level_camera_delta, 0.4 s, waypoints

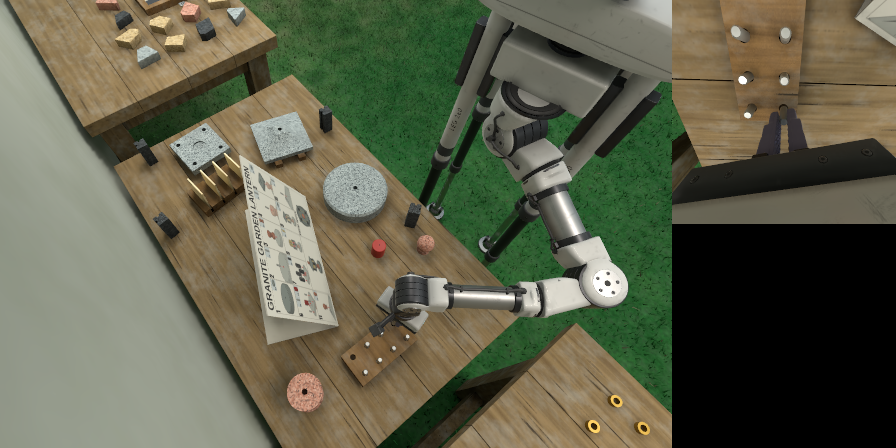R 152 982 236, -1 100 0, -79 -1 61, 11. Base. Camera 1042, 0 89 46, 100 0 0

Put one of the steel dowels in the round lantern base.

R488446560500500500489 B500500500
